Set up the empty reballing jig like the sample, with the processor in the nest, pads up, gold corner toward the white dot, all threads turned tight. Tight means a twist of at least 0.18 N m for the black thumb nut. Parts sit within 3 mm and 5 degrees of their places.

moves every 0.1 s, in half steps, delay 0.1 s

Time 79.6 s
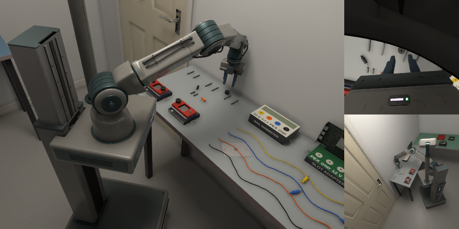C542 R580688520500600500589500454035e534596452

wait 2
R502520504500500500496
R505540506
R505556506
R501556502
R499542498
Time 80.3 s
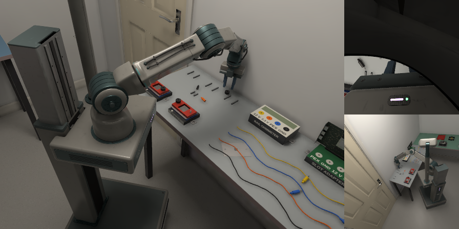C542 R580694521500600500589500454031e535600454

R497526499
R501510502
hold
hold
R499500498
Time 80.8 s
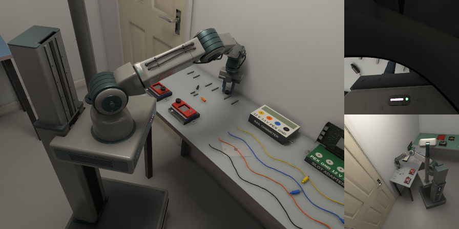C542 R580701521500600500589500454031e536604456

hold
hold
hold
R500500500500500500487
hold
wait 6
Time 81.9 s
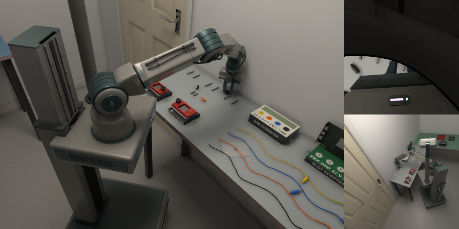C542 R580701521500600500589500454023e536604455

R500500500500500500493
hold
R500500500500500500504
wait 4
R499476498
R499450498
R500416500500498500500
R497400497500492500500
R483404481500462500500
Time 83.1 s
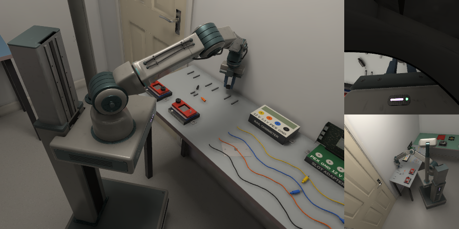C542 R580689521500600500589500455023e534599454

R465424461500430500500e493434440
R452456447500406500500e499444426
R446482443501394502500
R441498443499390503500
R443500442500388500500
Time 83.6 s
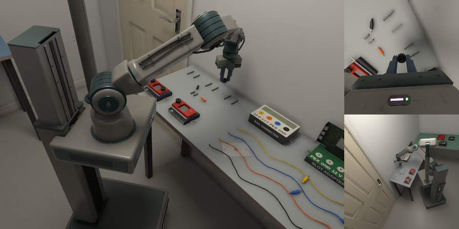C542 R570676510500600500597500524023e532583440

R442498440500388500500
R442498440500390500500e501484425
R442498440500390500500
R443500442500388500500
R443500442500388500500
